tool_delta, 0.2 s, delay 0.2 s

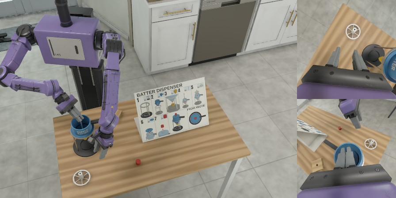R -349 1127 903, 62 69 -38, -52 -1 -85, 6. L -241 1200 746, -29 93 -24, -63 0 78, 40. Base. Camera 2132, 0 74 68, 100 0 0

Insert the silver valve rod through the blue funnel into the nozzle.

R497500503500500500495 L500500500 B500500500
